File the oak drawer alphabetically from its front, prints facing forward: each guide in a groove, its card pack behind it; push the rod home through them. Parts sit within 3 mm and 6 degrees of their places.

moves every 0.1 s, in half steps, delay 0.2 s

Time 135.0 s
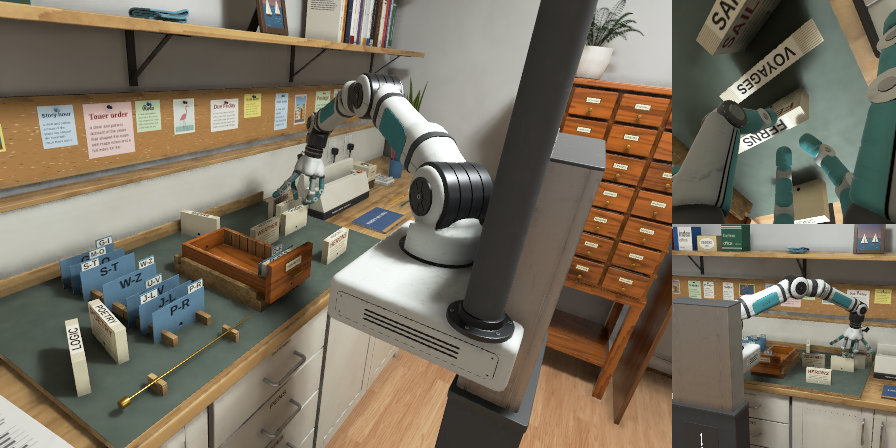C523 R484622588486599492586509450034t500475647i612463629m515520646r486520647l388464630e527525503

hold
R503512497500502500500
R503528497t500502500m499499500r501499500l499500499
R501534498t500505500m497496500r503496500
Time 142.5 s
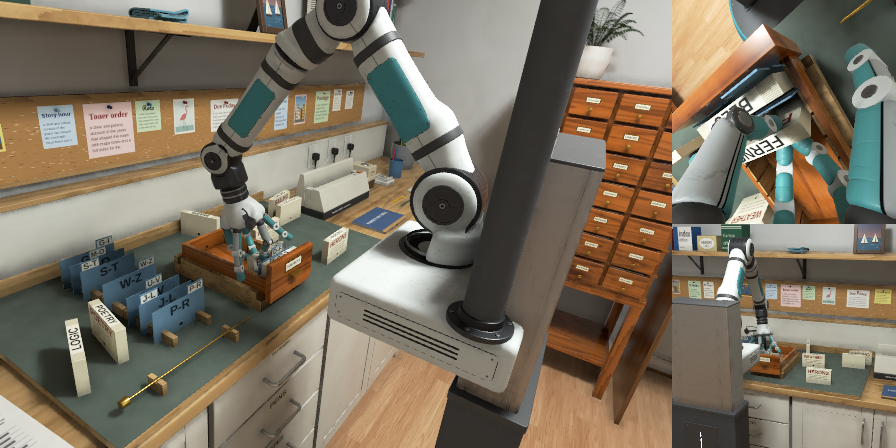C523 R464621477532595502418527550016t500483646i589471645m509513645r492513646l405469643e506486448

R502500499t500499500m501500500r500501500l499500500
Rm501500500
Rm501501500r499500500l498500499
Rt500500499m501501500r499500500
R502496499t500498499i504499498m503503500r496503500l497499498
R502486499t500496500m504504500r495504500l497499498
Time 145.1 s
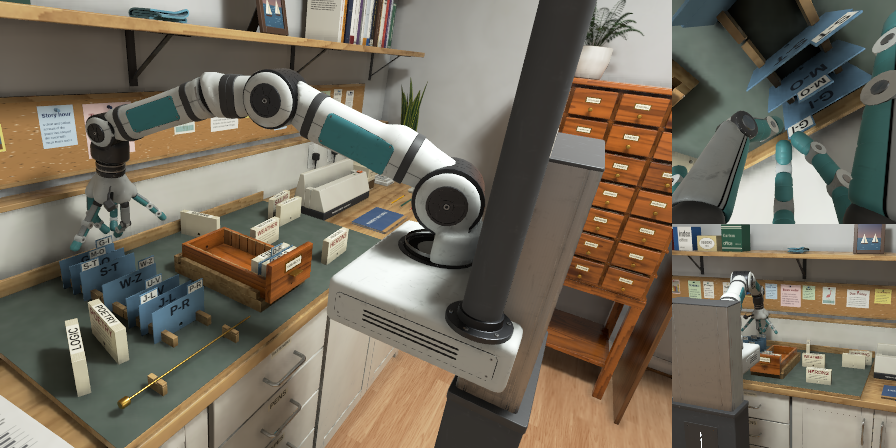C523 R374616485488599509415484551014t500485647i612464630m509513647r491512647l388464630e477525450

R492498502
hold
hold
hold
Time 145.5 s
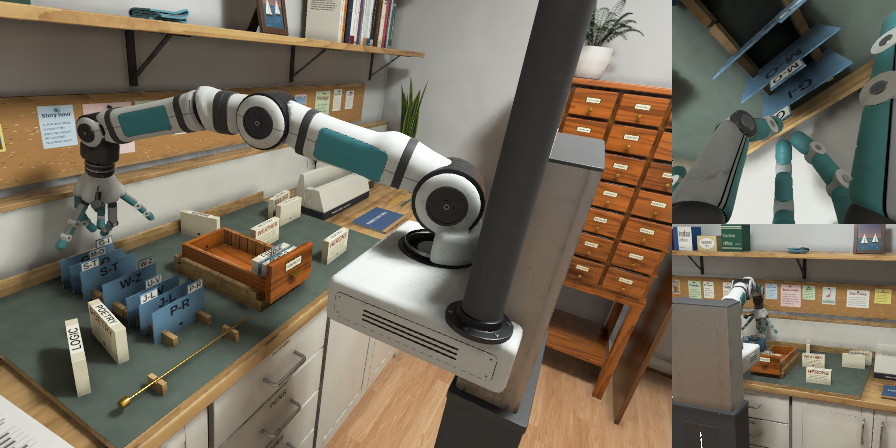C523 R368616486484598510416481551014t500485647i612464630m509512647r491512647l388463629e474535450

hold
hold
R506496498
hold
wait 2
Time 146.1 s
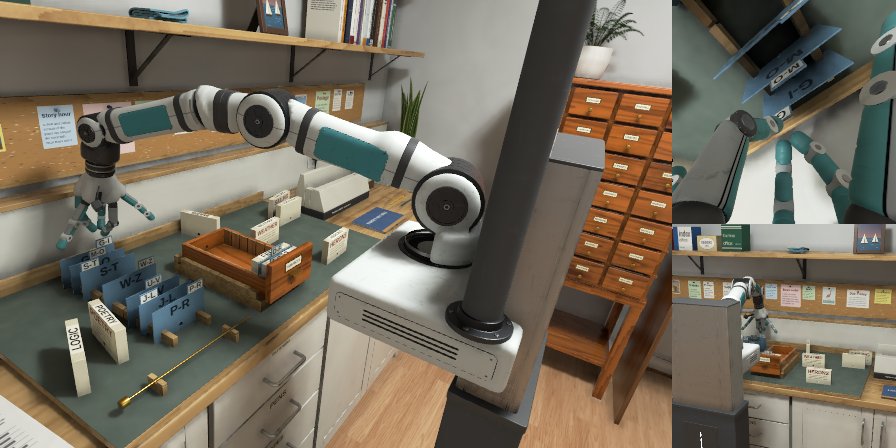C523 R368616486484598510416481551014t500485647i612464630m509512647r491512647l388463629e474534450

R502514501t500501500m499499500r501499500
R502530501t500505500m497496500r503496500
R502534501
R502528501t500505500m497495500r503496500
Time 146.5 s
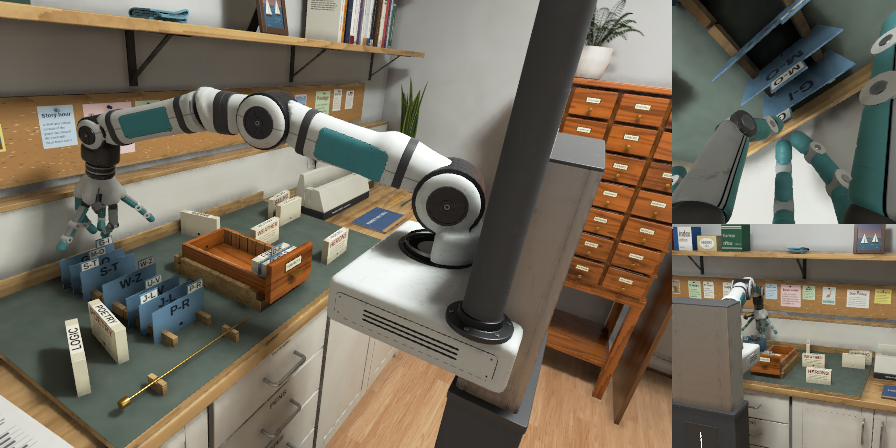C523 R368620486484598510416481551012t500486647i612464630m508511647r492511647l388463629e474536450

R504516499t500505500m496495500r504495500
Rt500505500m495494501r505495501
Rt500503500r505495501
Rt500511492i499500500m492490491r508490491l502501502
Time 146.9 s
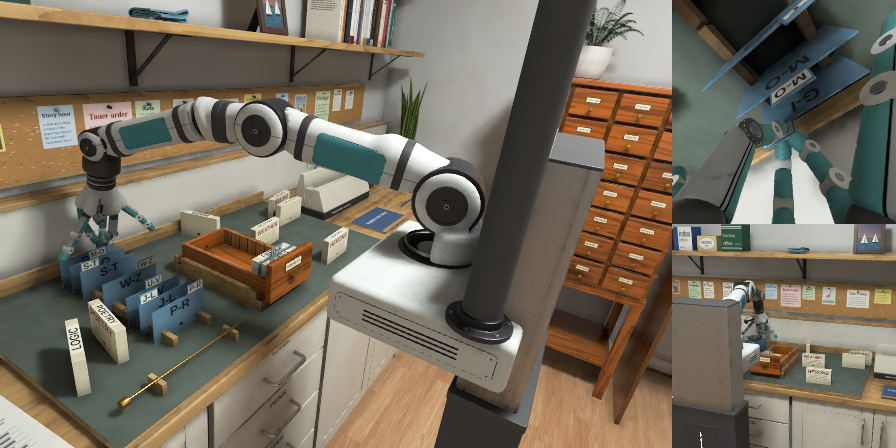C523 R368624486484598510416481551003t500492647i612464630m507508648r493508648l388463629e473538451

Rt500522482i497501503m486482481r514482481l504501504
R504494501t500529475i494502505m481477474r518477474l506502505
R504472501t500527477i494502505m482477477r518478477l506502505
R502446501t500526479i494502504l506502505
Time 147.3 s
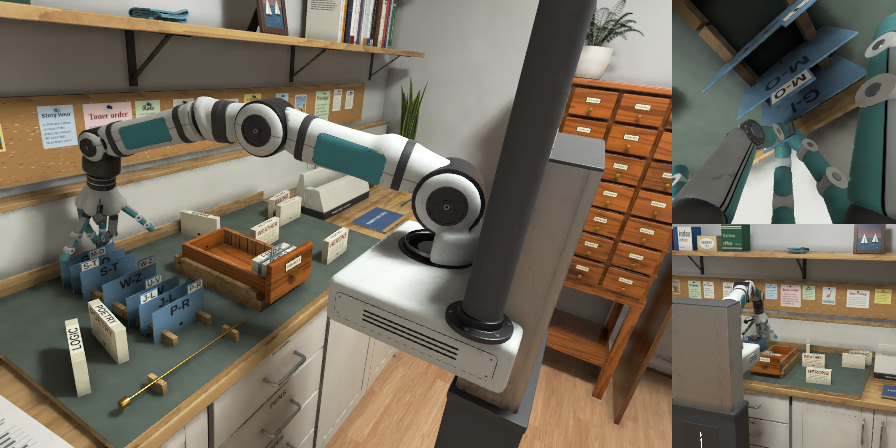C523 R368624486484598510416481551000t500494645i608465634m506506647r494506647l390464631e473538451

R502414501i494502504l506502505
R509394502i495502504l506502504
R530398503498500501500i493502504l506502504
R554418505i495502503l506502504
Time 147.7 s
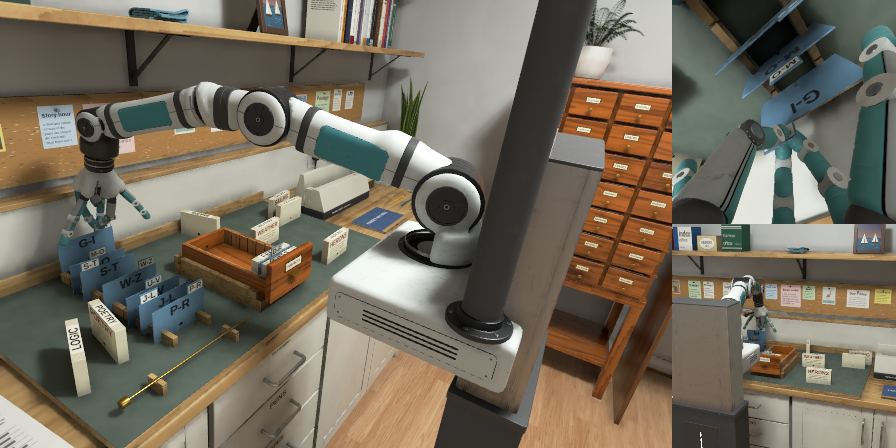C523 R368610486484598510416481551000t500495644i601467639m505506647r494506647l397467637e474533450

R573442505496500501500i498500501l507502504
R583470506i497501502l507502504
R592488508496500501500
R603496511496500501500i497501501l504502502
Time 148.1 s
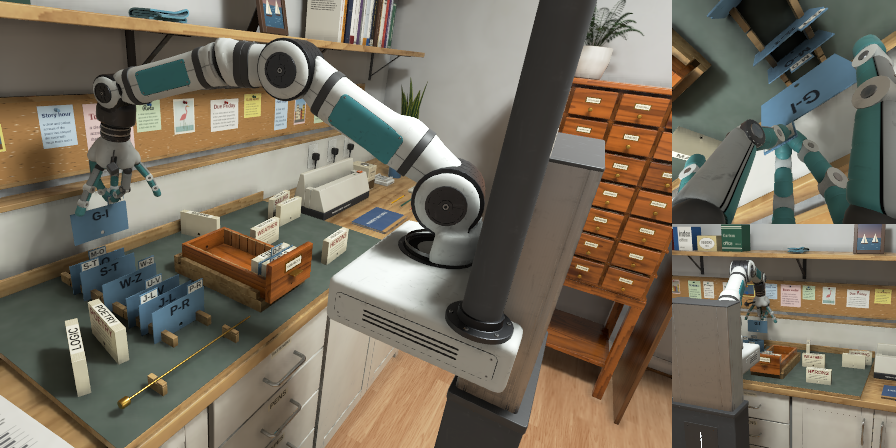C523 R380595487483598508416481551000t500495644i596469642m505506647r494506647l405469642e483512450

R617498513494500502500
R624500511494500502500
R624502511496500501500i497501501l502500501
R624502511496500501500
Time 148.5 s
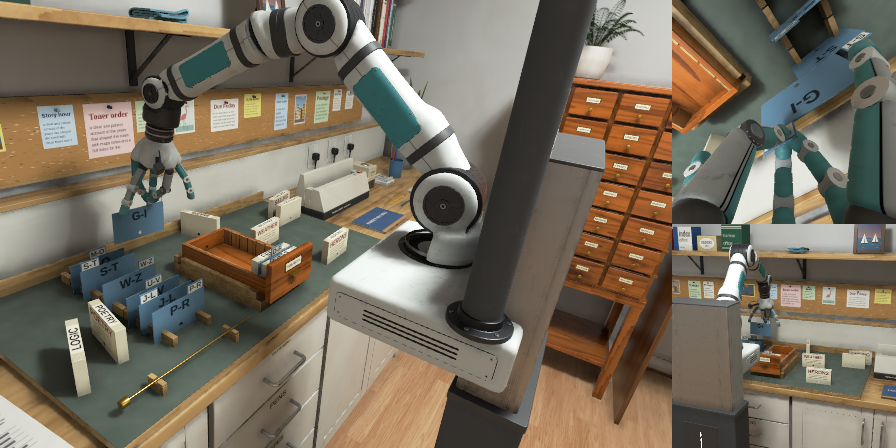C523 R403594489481598505416481552000t500495644i593470644m505506647r494506647l409471644e498493449

R624502511494500502500
R622502511494500500500
R622502511494500500500
R622500511494500502500
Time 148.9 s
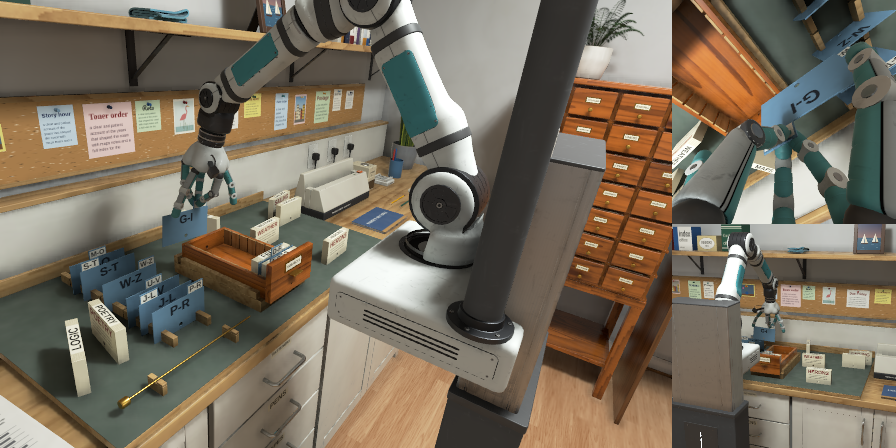C523 R429595492478598502417481552000t500495644i590471644m505506647r494506647l411471645e516480448

R622500511496500501500
R620504510496500501500
R614508510496500501500
R588514507496500499500m482476477r517478479
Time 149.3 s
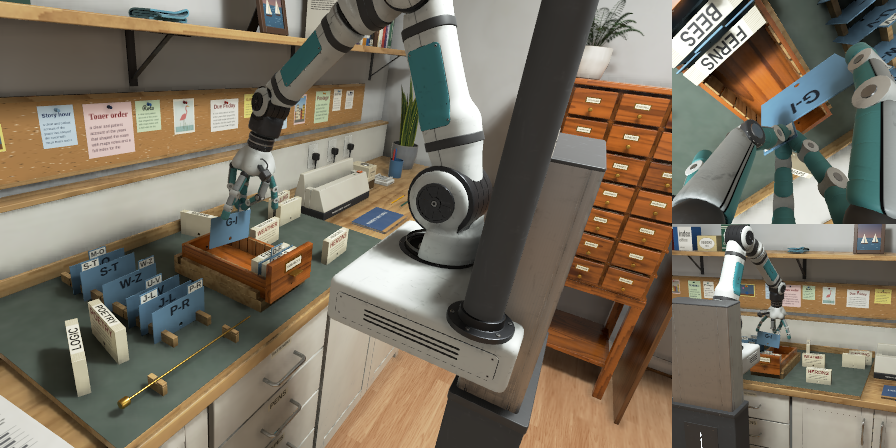C523 R456596494477597498417481553000t500495644i590471645m505506647r494506647l411471645e531473445

R556520506
R526514505
R509504502500500500500
R502500499
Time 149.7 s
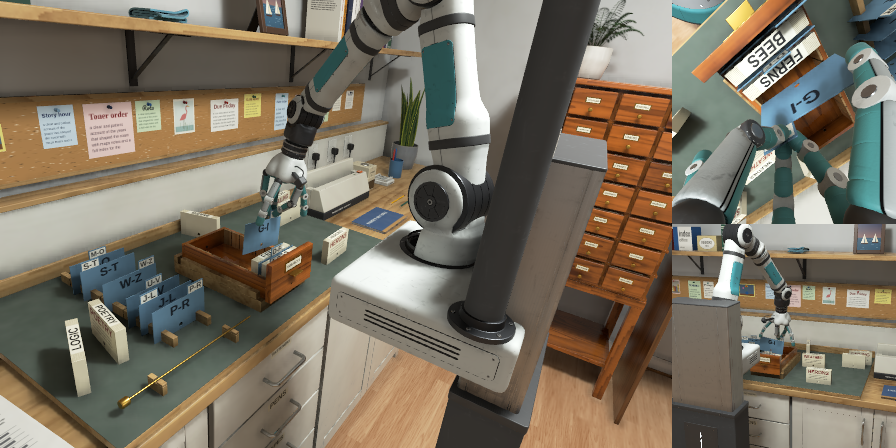C523 R472599495476597496417482553000t500495644i590471645m505506647r494506647l411471645e539470443

hold
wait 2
R500498500
hold
hold
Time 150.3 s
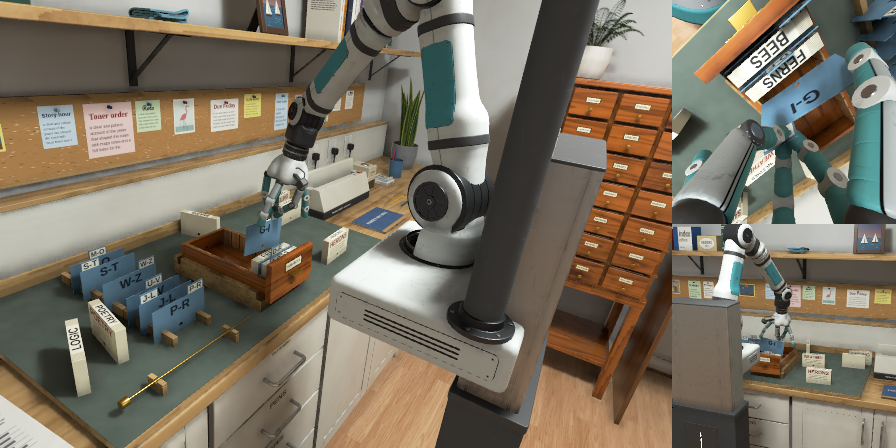C523 R473599495476597496417482553000t500495644i590471645m505506647r494506647l411471645e539470443

hold
R516508491501500502500
R528516483503500503500
R523520487503500503500
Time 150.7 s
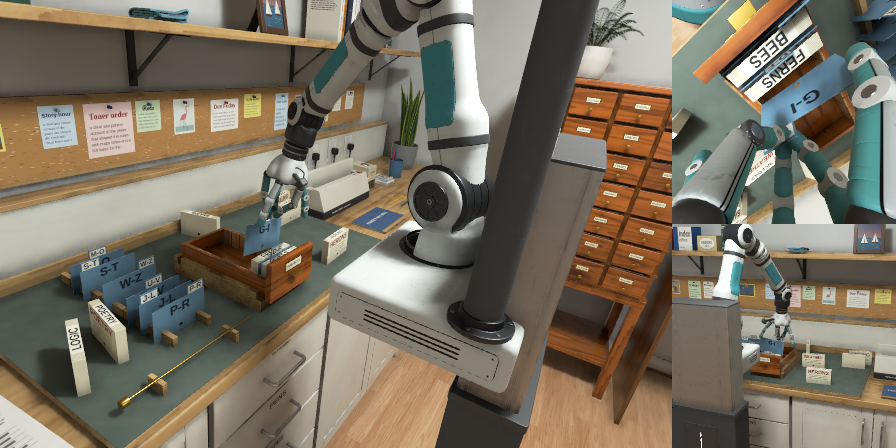C523 R472600495476597496417482553000t500495644i590471645m505506647r494506647l411471645e539470443

R511520497
R506516505
R503510510
R498508509
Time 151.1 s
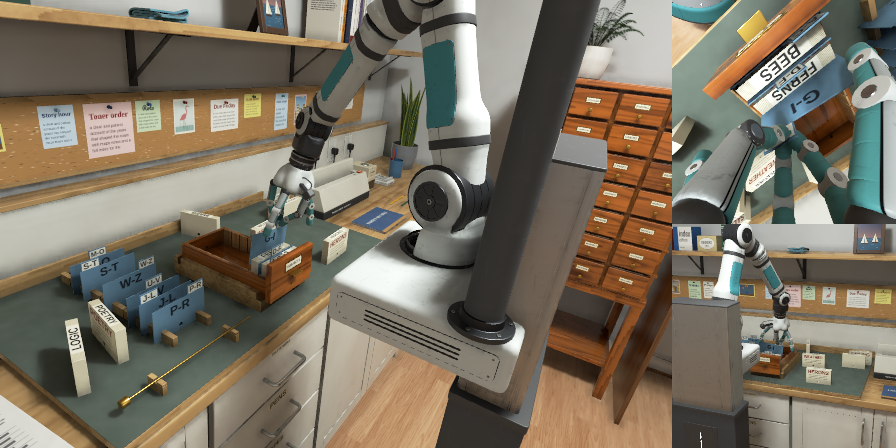C523 R476604493475597498417480553000t500495644i590471645m505506647r494506647l411471645e540470443

R495510504502500499500
R496512495507500496500
R500510487511500495500
R501504489r517479480
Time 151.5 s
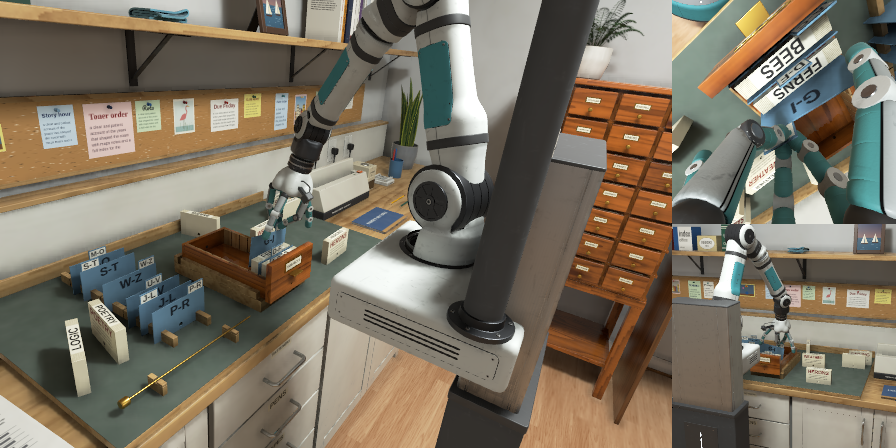C523 R475607495475597499417480552000t500495644i590471645m505506647r494506647l411471645e538471445

hold
hold
hold
R500514494505500496500t500514491m490487490r509489492
R497530490510502493500t500499500m500499500r500499500
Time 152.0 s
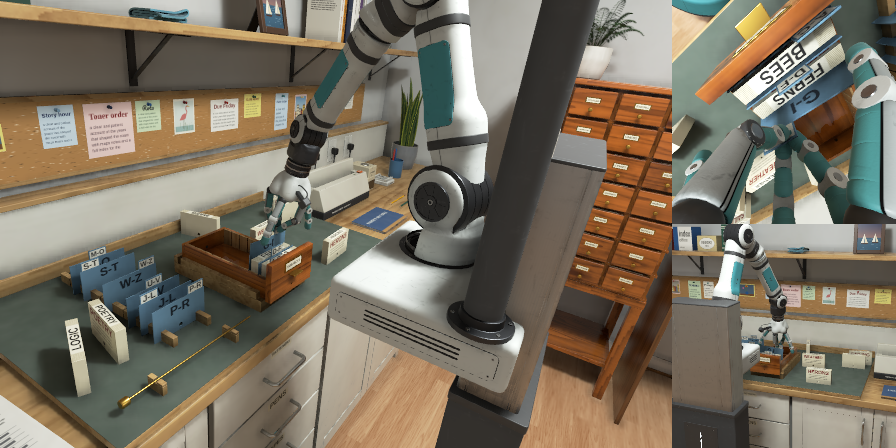C523 R475608493477597503417479552000t500495644i590471645m505506647r494506647l411471645e537471444

R497536490510502493500m500501500r500501500
R498530494m500500499r500500499
R501518498t500500499m500500499r500500499
Rm500500499r500500499
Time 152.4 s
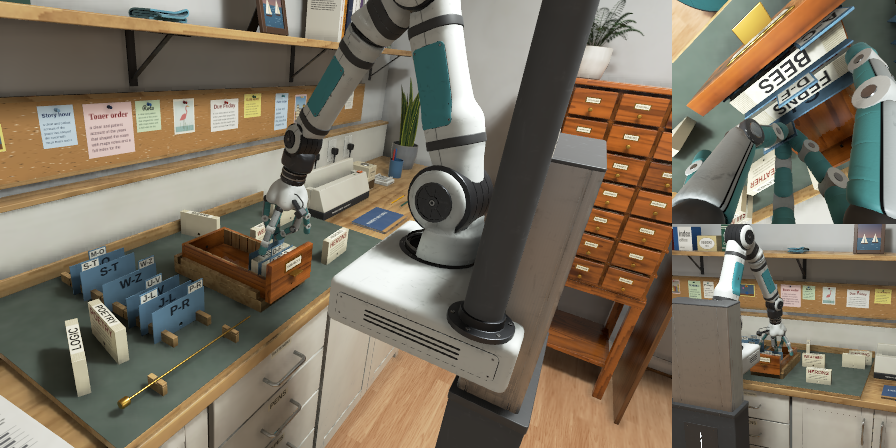C523 R475613492481598508417480551002t500493645i590471645m506508648r493508648l411471645e534472445

Rt500495499i501500499m502503499r498503499l498500499
R502498499t500492501i511496494m502504499r498504499l488496493
R502494499t500491501i516495490l484495490
R502488499t500496502i514495491m501502500r499502500l485495490
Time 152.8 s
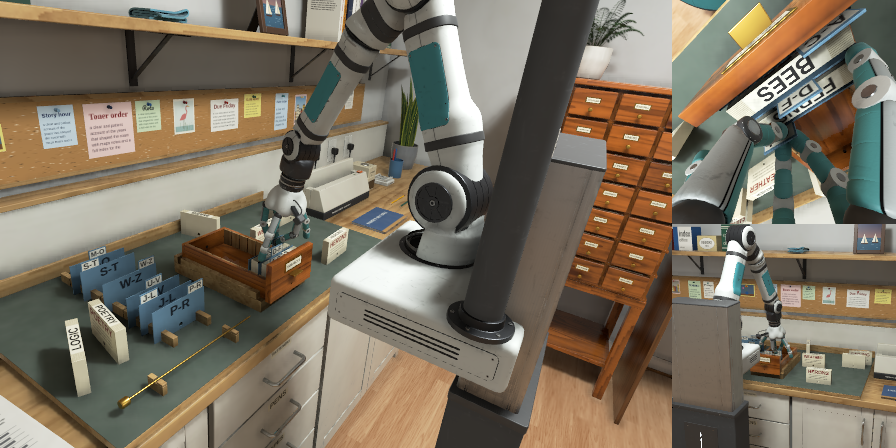C523 R475616491482598509416480551007t500491644i590471644m508510647r492510647l410471645e532473446

R502472501i511496492l488496491
R506460507t500498501i507498494m502502500r498502500l491497493
R529470533498498494500t500494500i506498495m504505500r497505500l494498495
R554488563495498489500t500491500i505499496m506508500r495508500l496499497
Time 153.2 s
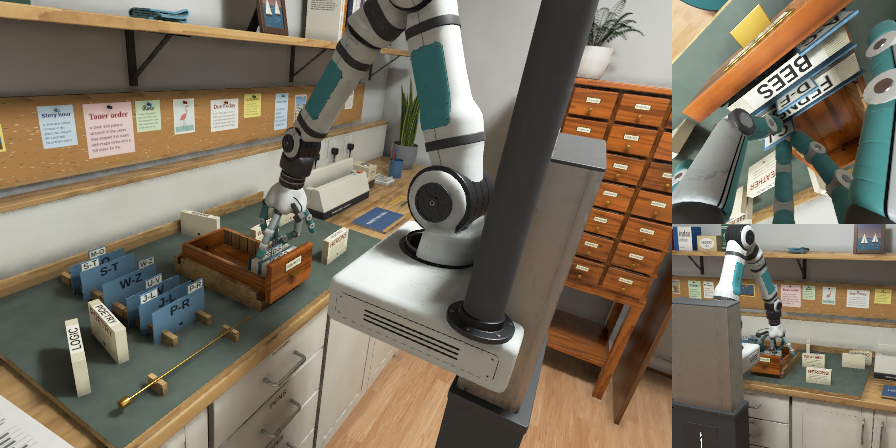C523 R474613491482598509416480551014t500484646i606466635m509512647r491512647l394465635e534472444

R568502582494498487500i503499498
R571510585493498485500m503504500
R571514585493498485500
R571514585493498485500
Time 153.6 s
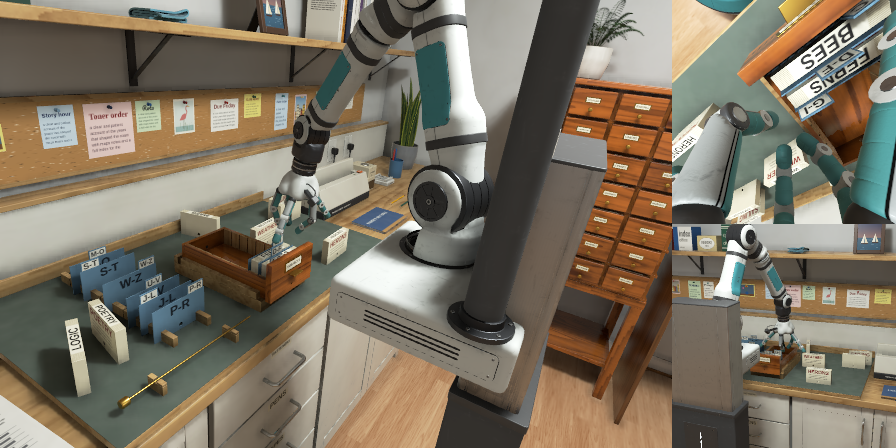C523 R484609503488599506415486550030t500477646i613464629m514518647r487518646l387463629e537472448

R571514585493498485500
R571514583493498485500
R567524578495498485500
R559532570496498487500
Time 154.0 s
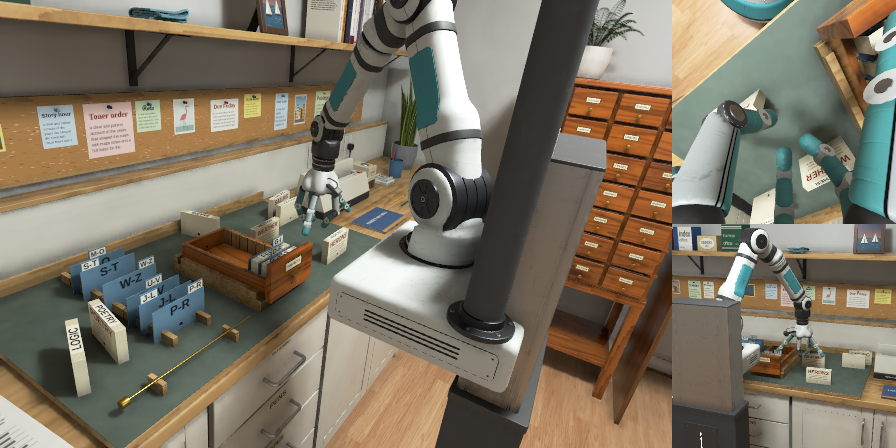C523 R500613522498600500413498549033t500475646i612464630m515520647r486520647l387463629e536477461

R539536547498498492500i500500499
R521536523499498496500
R508522506i501500499
hold
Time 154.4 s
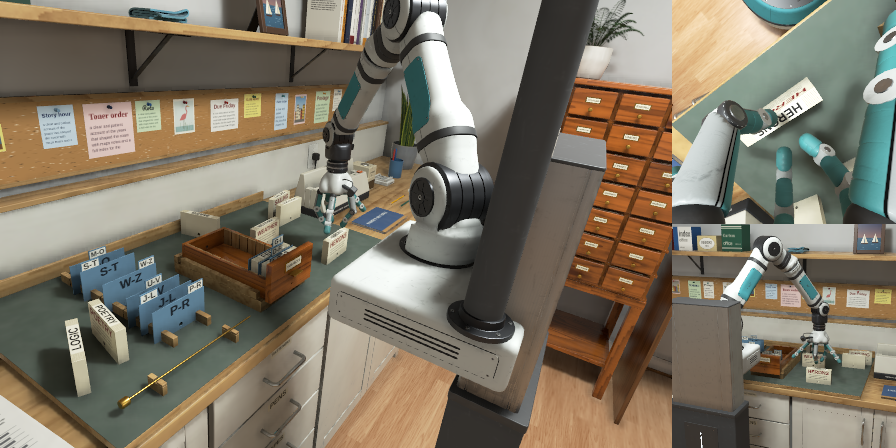C523 R512619537506600495413508548033t500475646i612464630m515520647r486520647l387463629e536484474

hold
hold
hold
hold
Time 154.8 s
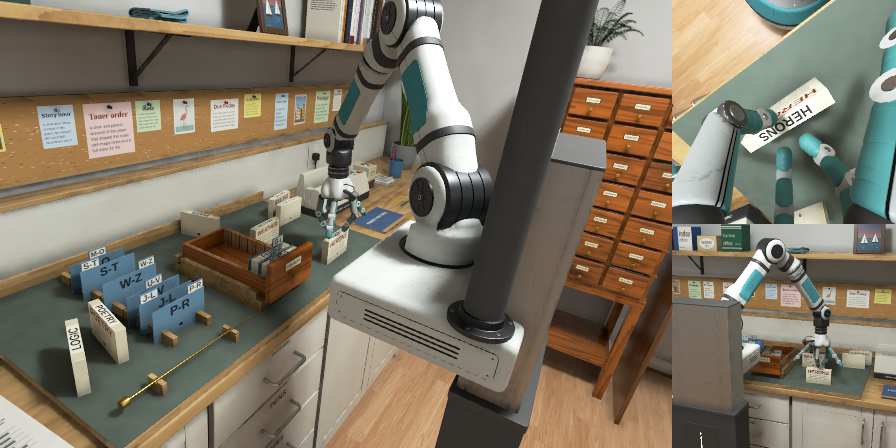C523 R513622538507600495412509548033t500475646i613463629m515520647r486520647l387463629e535486476

hold
R501498496
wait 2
R500498500
hold
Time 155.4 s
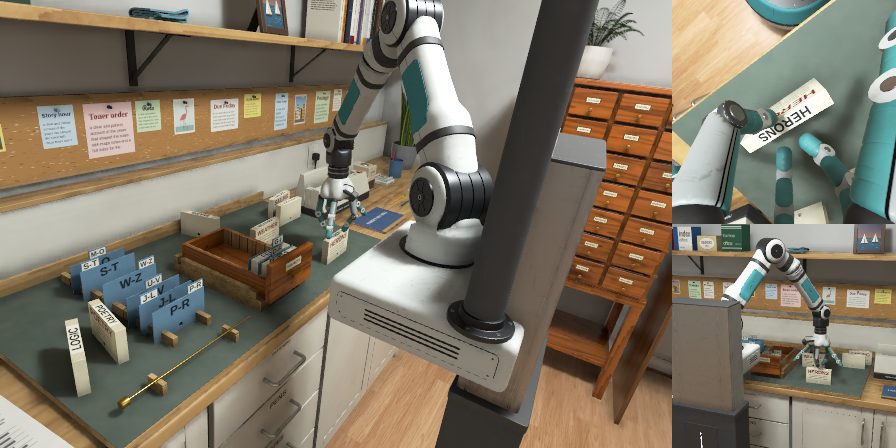C523 R513622537507600495412509548033t500475646i613464629m515520647r486520647l387463629e535486475

R502506499
R502520499
R502530499502500499500t500503500m498497500r502497500
R502532499t500507500m496495500r504494500
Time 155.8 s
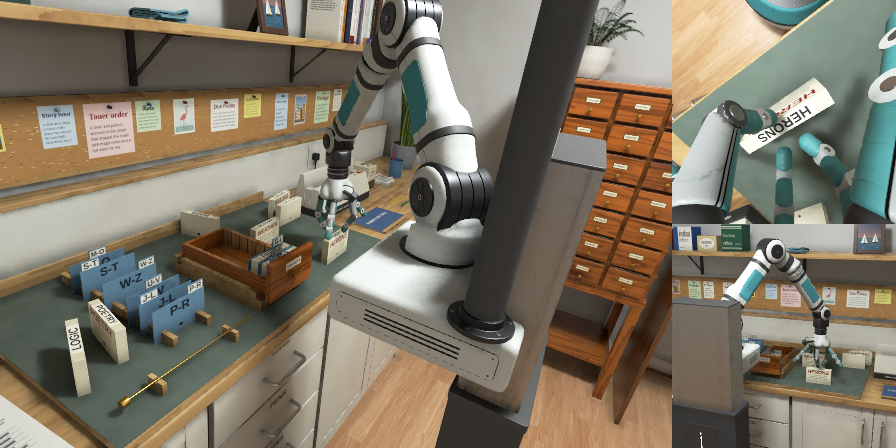C523 R513623537507600495412509548033t500475646i613464629m515520647r486520647l387463629e535486476

R501522498t500510500m494492500r506492500
R501508498t500504499m498498499r502497499
Rt500511494i496501504m493491494r507491494l502501502
Rt500521485i494502505m489484487r511483487l505501504
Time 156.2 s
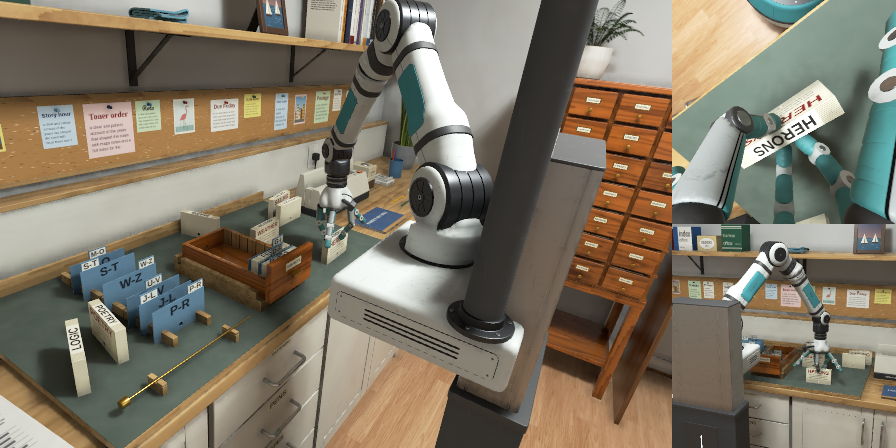C523 R513629538508600496412509548021t500482647i613464629m511515647r489515647l387463629e534489479

Rt500528479i494502505m486478483r515478482l507502506
Rt500527480i494502505m488480485r512479484l506502505
Rt500526481i494502505m489480486r511479485l506502505
Ri494502505r510479485l506502505
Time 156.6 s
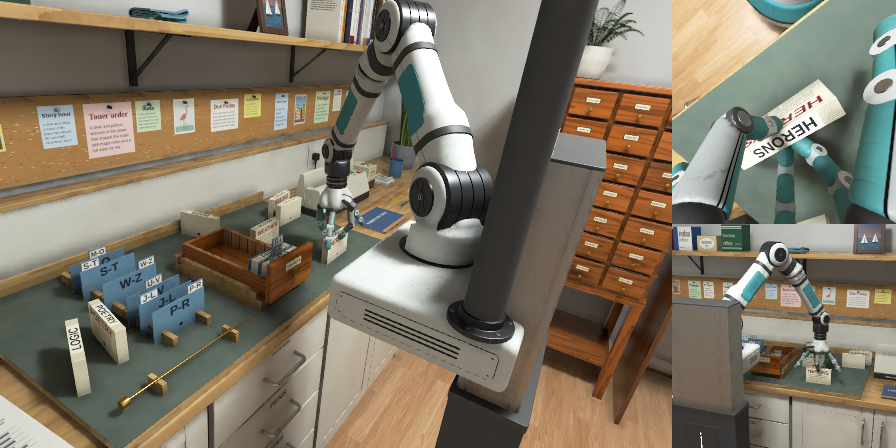C523 R513630538508600496412509548015t500484645i607465634m508514644r493514645l392465634e533489479

R502486499i494502504m490479486l506502504
R502466499i494502504r509478485l506502504
R498438494i494502503m491479486
R493412490498500499500i494502503l505502503
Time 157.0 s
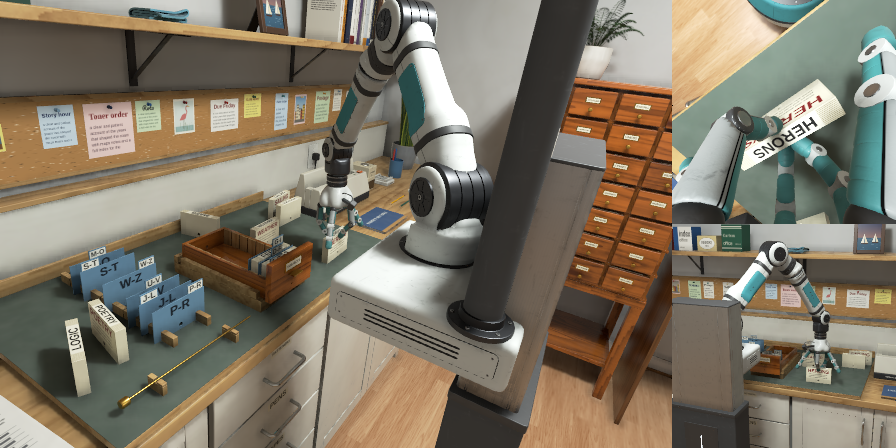C523 R513628538508600496412509548015t500484645i600468639m508514644r493514645l400467639e534489479

R476404476i495501503
R454416457495502497500i494502503m492478486r509478485l504501502
R437432442493502496500r508478485l504501502
R429444436493502496500
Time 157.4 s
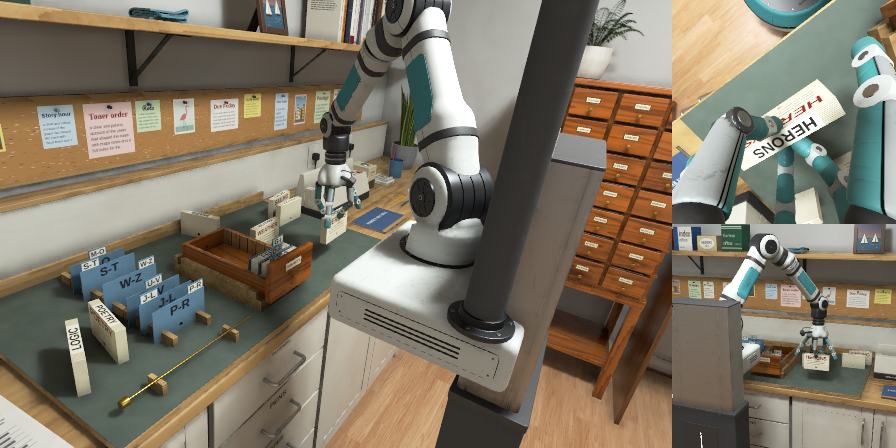C523 R509610534508600495413510548015t500484645i594470643m507514644r493514645l405469642e536481469

R425450431493502496500l503501501
R425452431493502496500
R425454431493502498500m493478486r507477485l503501501
R427454430493500498500
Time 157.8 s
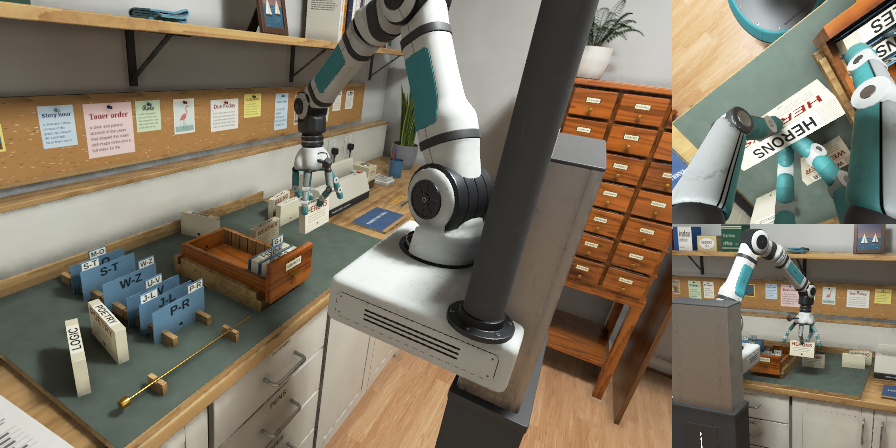C523 R493598519512599490414515548015t500484645i590471645m508513645r493513645l409470644e534477459

R427454430493500496500
R425454433493502496500
R425470433491502497500
R425496433491502497500t500527480m494477486r506477486
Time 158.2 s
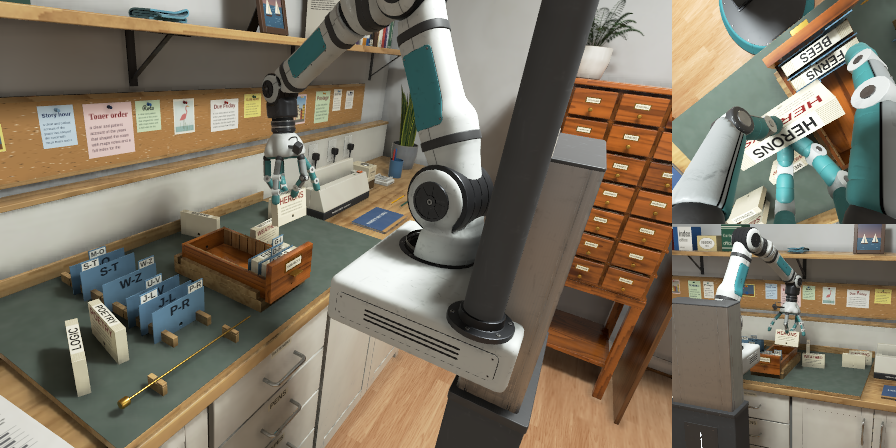C523 R477588504515598485415520548015t500484645i590471645m508513645r492513645l411471645e530475452

R442534446493502498500
R468572470
R490582488
R499564496
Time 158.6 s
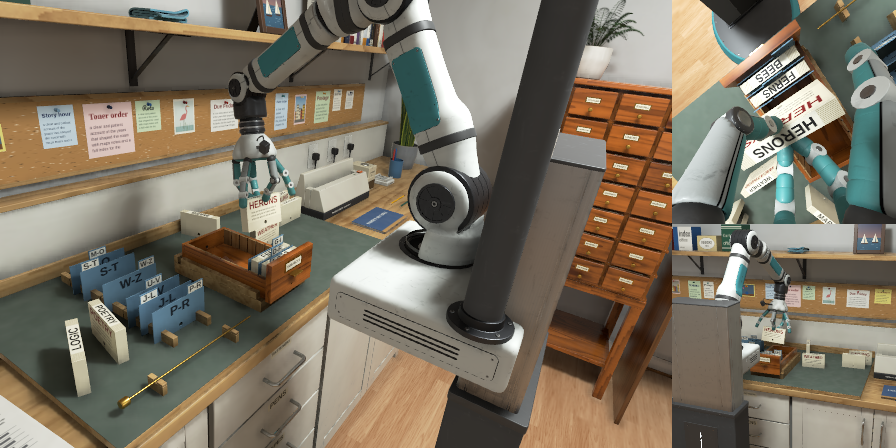C523 R462591491517597480416525548015t500484645i590471645m508513645r492513645l411471645e523477450

R502536499t500526481m495477486r505477486
hold
R504500501500500500500
hold
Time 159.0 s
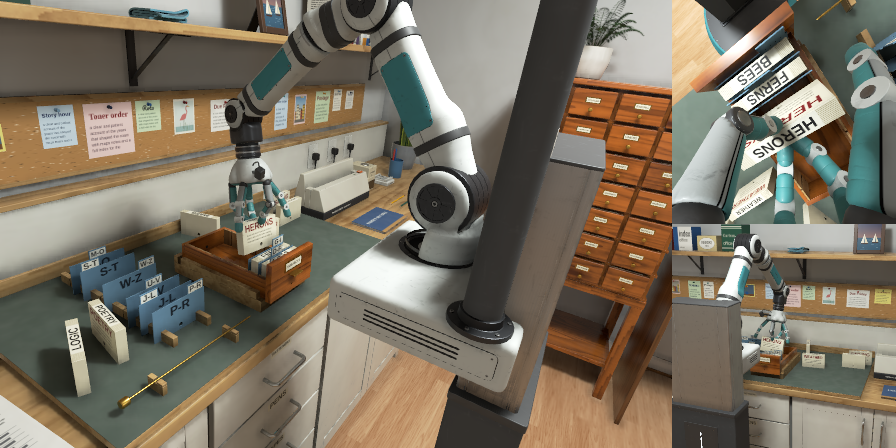C523 R461603490517596480416525548015t500484645i590471645m508513645r492513645l411471645e517481454

Rt500527480m496477486r504477486
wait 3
R504498501m497477486
hold
hold
Rm497477487r503476486
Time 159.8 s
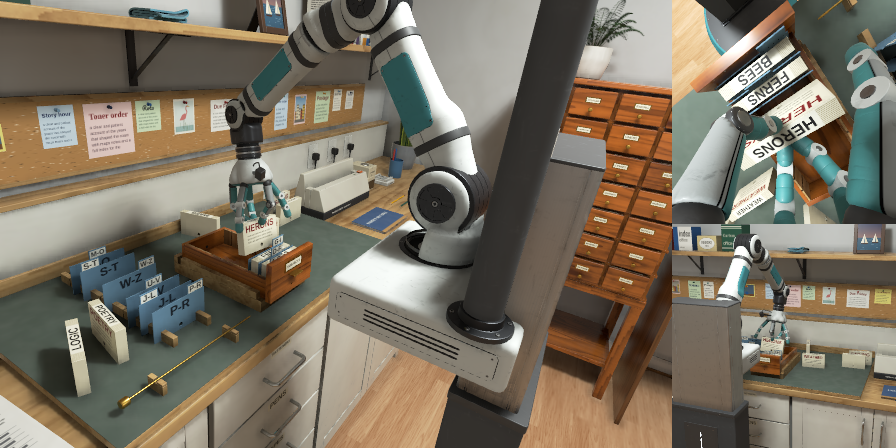C523 R461603490517596480416525548015t500484645i590471645m508513645r492513645l411471645e517482454

hold
R506504498498500499500
R511512497498502499500
R510514497m498477487r502477487
R506514498
R502514499
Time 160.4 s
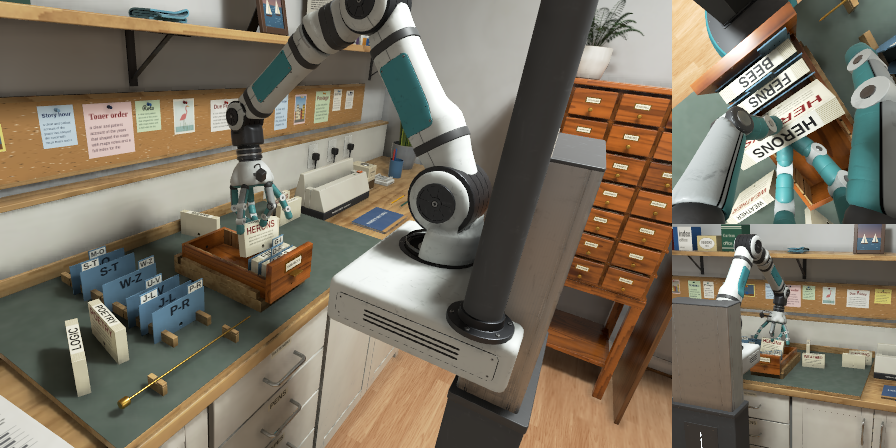C523 R462605490518596479417526549015t500484645i590471645m508513645r492513645l411471645e516482455

R502514501
R504512505m499477487r501476487
R506510507
R505512503502500499500
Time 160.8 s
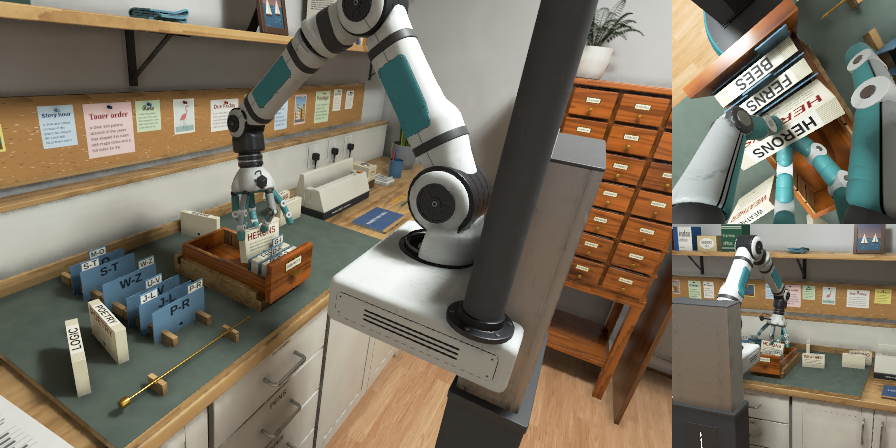C523 R463608489518596479417526549015t500484645i590471645m508513645r492513645l411471645e515483456

R502516499503500497500
R498526494509500495500
R495536491511500495500m500477488r500477487
R497538490509500495500
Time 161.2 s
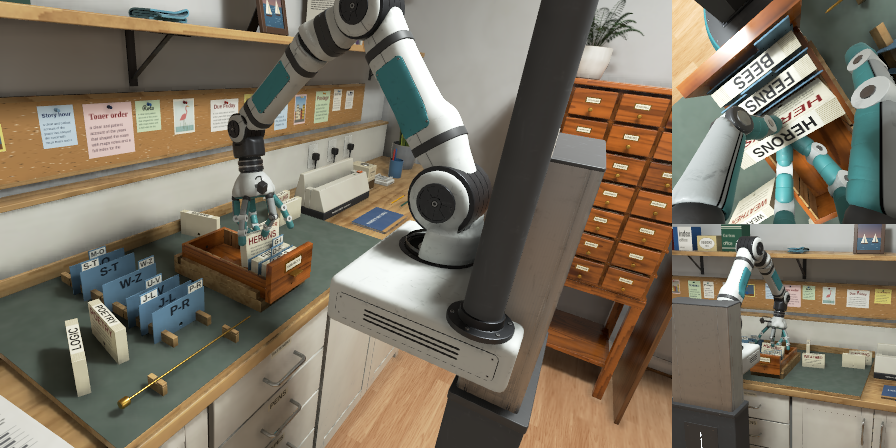C523 R463612490519596480417526549015t500483645i590471645m509513645r492513645l411471645e513485457

R501532496
R501516498
R502502499500500500500
hold
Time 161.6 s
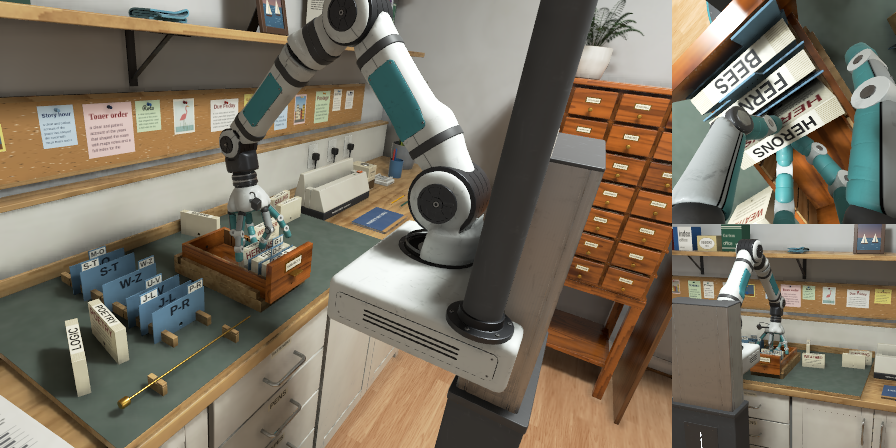C523 R462620489522597486418526551015t500483645i590471645m509513645r492513645l411471645e509488457

R502498501
Rt500522485m497483491r503483490
R502500501t500508496m500494498r500494498
R502502501t500499500m501500500r499500500
Rm501500500r499501500
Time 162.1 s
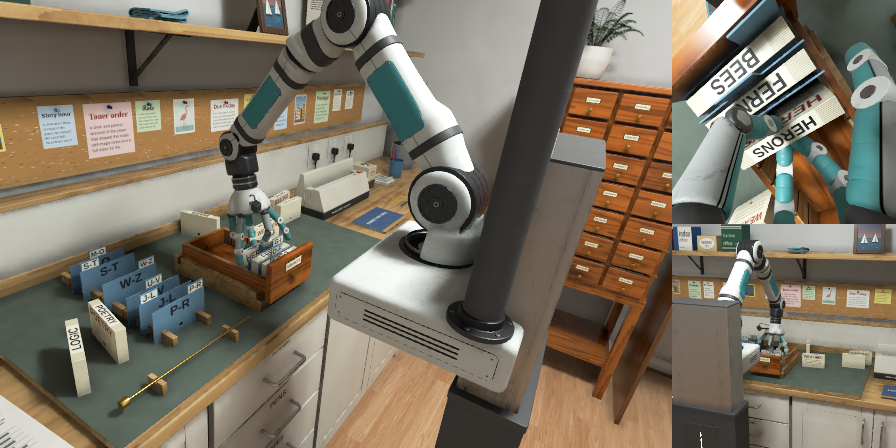C523 R462621489522596486418526551015t500483645i590471645m509513645r492513645l411471645e508488457

Rt500500499m501501500
Rt500500499m501501500r499501500
R504498499t500499499m502502500r498502500
R504486499r498502500
R502472499t500499500r498501500
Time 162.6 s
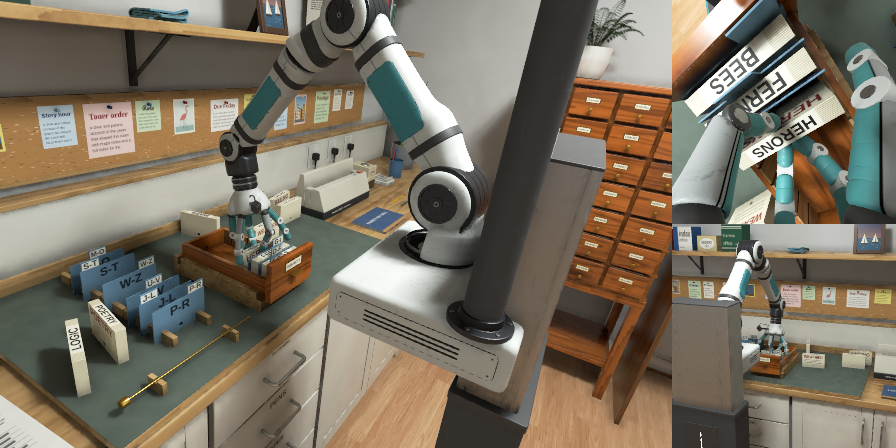C523 R462621489522596486418526551020t500480645i590471645m509514645r491514645l411471645e508488457

R499466498i502499499m501501500l498500499
R492468488t500499501i512496493m502502501r498502501l489496494
R470478461506498505500t500498501i516495491m502502501r498502501l484495491
R448490432509498508500t500498501i515495490m502502501r498502501l485495490
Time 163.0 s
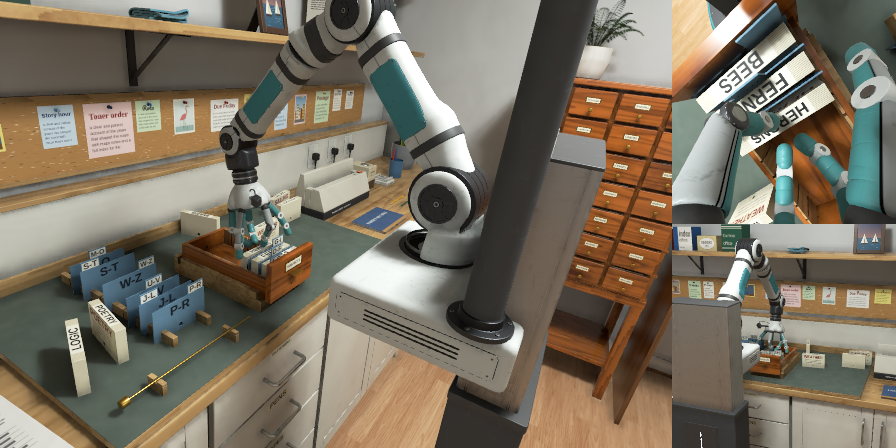C523 R462616488522597486418526551023t500479645i590471645m511516645r489516645l411471645e510486456

R434498413509500508500i512496491r498502501l488496491
R429500409511500509500t500500501i508497493m500500501r500500501l490497492
R426502407512498511500t500504501m498497501r502497501
R428504407510498512500
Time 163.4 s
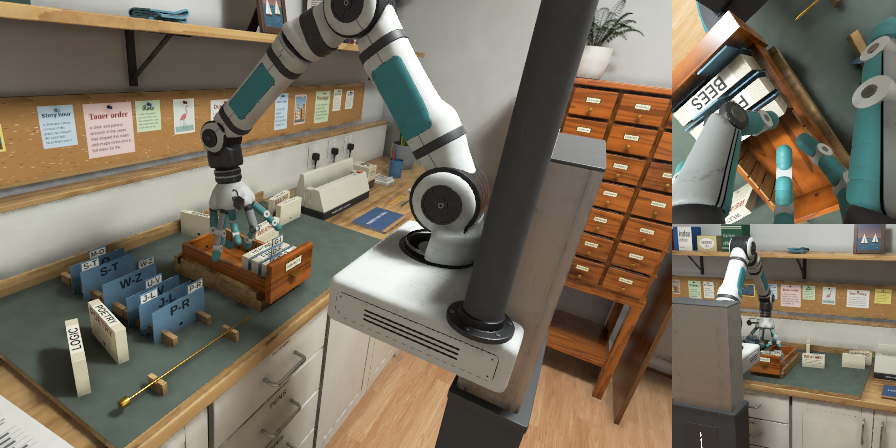C523 R452614475518598491416520551028t500477646i606466635m513518646r487518646l394466635e509484448

R429504409509500510500t500505500m497496500r503495500
R429504411509500510500t500504498i501500499m498497498r502497498
R431504410510498512500t500512494i499501501m493491495r506491495l502501502
R435502415509498510500t500502500i501500499m498498500r501498500l501500500
